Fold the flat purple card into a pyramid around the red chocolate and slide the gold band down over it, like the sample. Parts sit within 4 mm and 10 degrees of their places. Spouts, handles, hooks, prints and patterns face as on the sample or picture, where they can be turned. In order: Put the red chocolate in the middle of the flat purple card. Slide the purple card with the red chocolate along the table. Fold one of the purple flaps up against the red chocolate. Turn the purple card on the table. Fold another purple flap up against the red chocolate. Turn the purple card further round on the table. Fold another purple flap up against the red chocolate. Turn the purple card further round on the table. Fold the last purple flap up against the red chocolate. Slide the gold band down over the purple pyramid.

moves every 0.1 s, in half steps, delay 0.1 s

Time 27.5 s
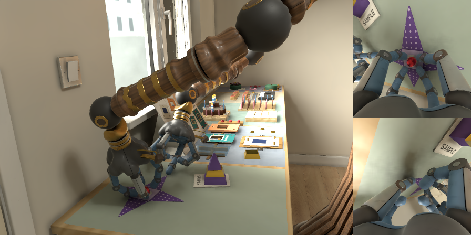C514 R486606484473581448462441429014t500500678i534500632m500534632r466500632e583516584 L468603450520592533528527408038t500528677i531500679m500470679r471500678e546493404

R497502492 Lt500512505
R497500492 Lt500513505
R497500492499500502500t500497502
R499502493496500503500t500497502 Lt500513505r494499503
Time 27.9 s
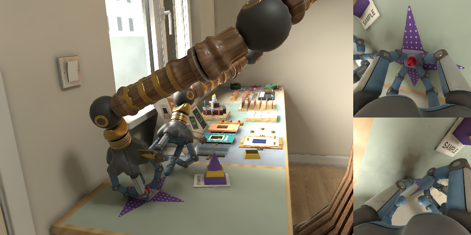C514 R485606483473581447463441428013t500501678i534500632m500534632r466500632e581515581 L468603450520592533528527408040t500529678i531500679m500470679r470501678e546493404

R501504494488500506500 Lr494499503
R502504496482500509500t500497502
R505506498477500511500t500497502
R504506500474500512500t500496502e532526507 Lt500512504r494498502
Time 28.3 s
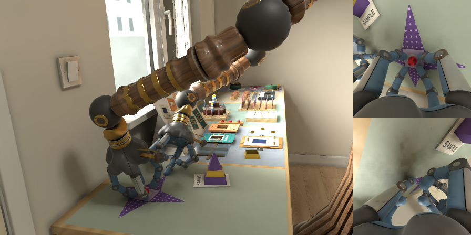C514 R484606483470574440466433434014t500501679i534500632m500534632r466500632e584517582 L468603449519592533528527408041t500530679i531500679m500470679r469501679e546492404

R504504500473500514500t500495502
R504502500475500515500 Lr495498502
R505498498480500510500
R504490497485500508500t500497501
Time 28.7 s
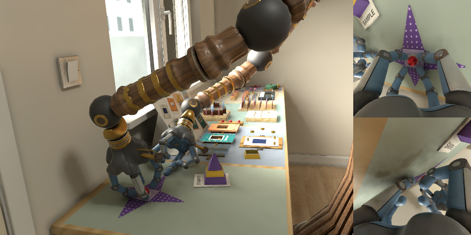C514 R484606483463559428473419447015t500499679i534500632m500534632r466500632e592523584 L467603449519592533528527408041t500531678i531500679m500470679r468500679e546493404

R502482496490500506500t500499500 Lt500512505
R503474495494502504500
R500464491
R497462488497500501500 Lr496500501
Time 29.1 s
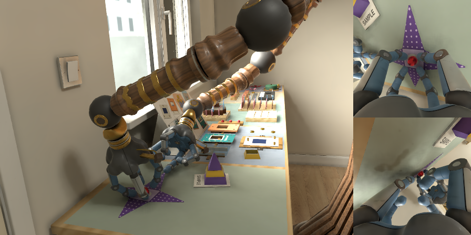C514 R484602483461554425475416452018t500497680i534500632m500534632r466500632e596526585 L467603449519592533528527408041t500531679i531500679m500470679r468499679e546492404

R493458481t500501500e482486505
R492458476t500501500
R489460472497500501500t500501500 Lt500512504r497501501
R489462468 Lr498501501
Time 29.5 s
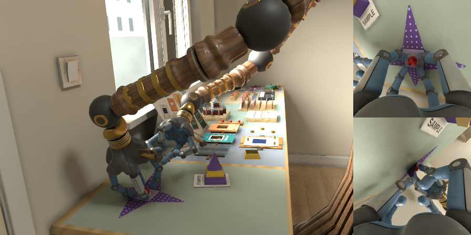C514 R482593479461553425476415453014t500501678i534500632m500534632r466500632e594524587 L467603449520592533528527408041t500531679i531500679m500470679r467499679e546492404

R486466464496500503500t500498501 Lt500511504
R482472463494500504500 Lr499501501
R482480463t500497502
R481486460496500503500t500499501
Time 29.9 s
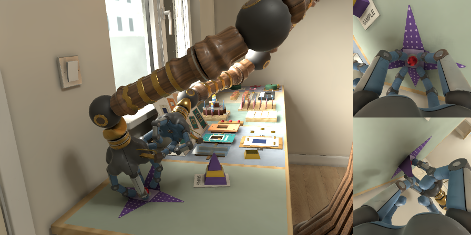C514 R478587471460550423477413456014t500500678i534500632m500534632r466500632e590522583 L467603449520592533528527408042t500531679i531500679m500470679r468499679e546492404

R481498460496500503500 Lt500510504r500501501
R483510461495500502500 Lr500501500
R485510466t500500499
R488504474 Lt500510503r500502500
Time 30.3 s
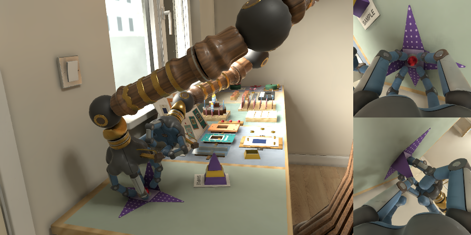C514 R474588462460547421478412458015t500500679i534500632m500534632r466500632e585519573 L467603449520592533528527408041t500531679i531500679m500470679r468499679e546492404

R493500483 Lt500510503
R498502490
R500500496t500501500 Lt500509504
hold
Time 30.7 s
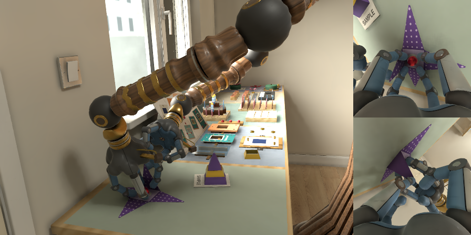C514 R472588458460547421478412459015t500500678i534500632m500534632r466500632e582517566 L467603449520592533528527408040t500531678i531500679m499471678r469500679e546492404

Lm502498500
Rt500499501
Lt500509504m502497501
Lm503497501
R506496510503500499500 Lr499502500
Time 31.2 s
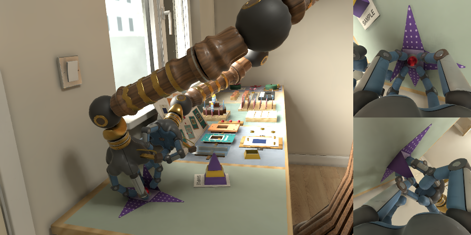C514 R472588458460547421478412459014t500501679i534500632m500534632r466500632e582516566 L467603449520592533528527408040t500530678i531500679m499471678r469500679e546492404

R511496519505500498500e495496524
R517494530506500496500t500498501e496496540
R522492537509500495500t500499500e498498550 Lt500509504
R525494545514500493500 Lm499501500
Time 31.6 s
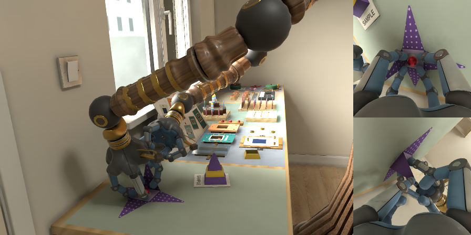C514 R474588462460550423477413456015t500500679i534500632m500534632r466500632e582516572 L468603449520592533528527408042t500530678i531500679m501468679r469501679e546492404

R526500548515498492500t500501499 Lr499501501
R526502548516498490500
R529506547518500491500
R526508548518500491500 Lr499500501
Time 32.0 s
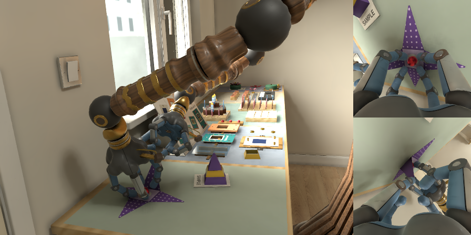C514 R479589472463560429472420447015t500500678i534500632m500534632r466500632e583516584 L468603449520592533528527408042t500530678i531500679m501469679r469501679e546492404

R525510545516498490500
R520506536512498493500
R517506528509500495500e496492518
R512504517506500496500e493492510
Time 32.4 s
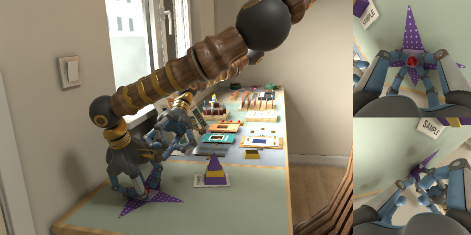C514 R484591481467570436468428438015t500500678i534500632m500534632r466500632e585516591 L468603449520592533528527408041t500530678i531500679m501469679r470501679e546492404

Lt500508504r498499500
R502498501
hold
Lr499500501
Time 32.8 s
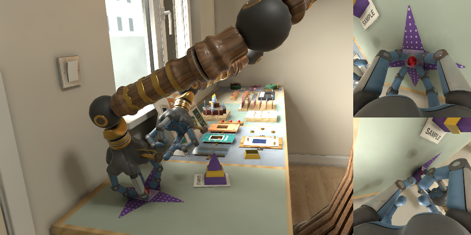C514 R485592484468572438467431436015t500500678i534500632m500534632r466500632e585516593 L468603449520592533528527408041t500529678i531500679m501469679r469500679e546492404

hold
L505504503502496501500
R504498502 L506498501502488501500t500509504
R507500503 L506490501496486503500t500509503
R512502508503502499500 L507480503486492507500r501500499
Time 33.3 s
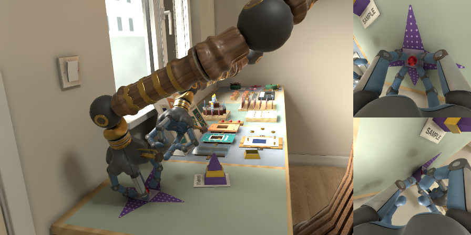C514 R485592484468572438467431436015t500500678i534500632m500534632r466500632e585516593 L467603449518592534531527409042t500531680i531500679m501469679r468500679e547493402

R516502512504504497500 L507474508477498511500t500510501i505500500m499496500r496500499e499472475
R521504517504504497500 L508476511473500514500t500506498i510500500m499490500r490500499e492466479
R523508517505504498500 L506482510473500516500t500508497i515500500m500485500r485500500
R521508517505506498500 L506488510473500516500t500510498i517500500m500482500r483500500
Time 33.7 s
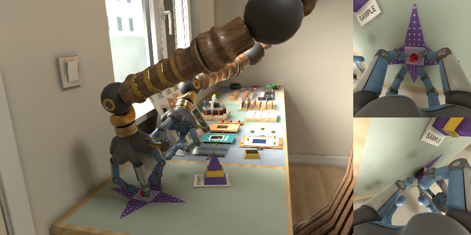C514 R488593486468574441465433435015t500500678i534500632m500534632r466500632e587517595 L468599450510597520533516407057t500542681i535500679m500465679r465500678e548488395

R519506516506506496500 L505496507474500512500t500514499i518500500m500482500r482500500
R521508517506504496500 L504504506480500508500t500515500i517500500m500483500r483500500
R519508516504504497500 L503514504489500504500t500510500
R518506513504504497500 L504522502
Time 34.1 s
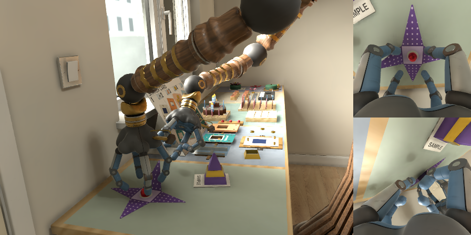C514 R492595490467577445461436434015t500500678i534500632m500534632r466500632e591520597 L468598450501600502532502405094t500558679i556500679m500444679r444500679e546484395

R514504509 L504524502
R508502506503500499500 L504524502i501500500
L502520501e494508517
L504514502
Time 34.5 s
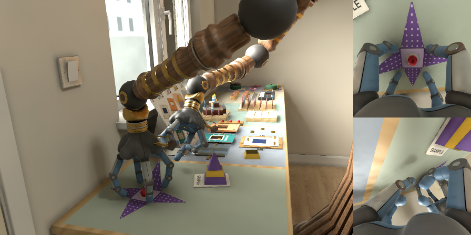C514 R494596492467579447459438433015t500500678i534500632m500534632r466500632e593521598 L469604450501600501532500405104t500562679i562500679m500438679r438500679e546487398

L502506501499512502500
L502506501500532500500
L503506499500556500500r499499501
L504504500500582500500m501499500e487488509
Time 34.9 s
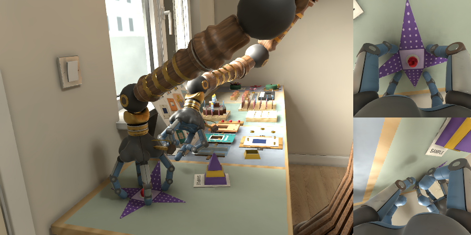C514 R494596492468579447459438433015t500500678i534500632m500534632r466500632e593521598 L468605450500600500517500401104t500562679i562499679m499438679r439501678e545486398

L504504502500596500500
L503506504500598500500i501502501r499498501e483486512
L505506503500596500500
L504506502500596500500m501500501r498497501
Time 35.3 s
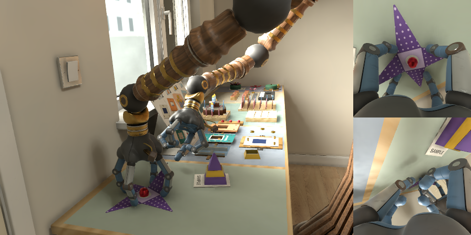C514 R494596492468579447459438433015t500500678i534500632m500534632r466500632e593521598 L468605450500600500458500409105t500562679i562498678m500438679r438502679e543482399

L504506500500598500500i502504501e488490512
L504506500500598500500r498496501
L504506500500592500500m501500500
L505506503500576500500e490496511
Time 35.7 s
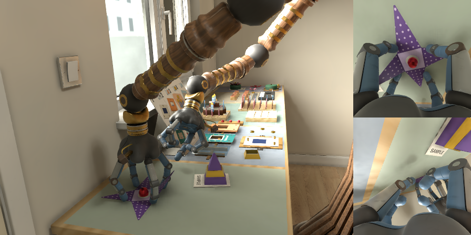C514 R494596492468579447459438433015t500500678i534500632m500534632r466500632e593521598 L468605450500600500409500459105t500562679i562500679m499438679r437501679e541479399

L504506502500556500500
L504506502500530500500
L504506502500506500500r500497501
L506506501500482500500i501503500r500497500
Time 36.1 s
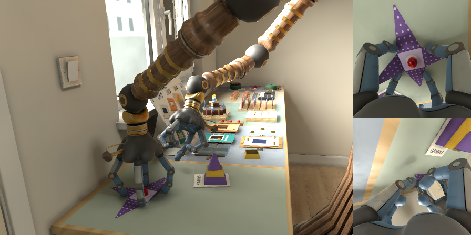C514 R494596492468579448459438433015t500500678i534500632m500534632r466500632e593521598 L468605450500600500400500499105t500562679i563500679m500438679r437500679e539477400

L506504501500472500500m499500500
L504494500500480500500
L504482502t500496500i496497500m499504500r504503500
L502466501t500490500i490497500m500510500r510503500e494478495
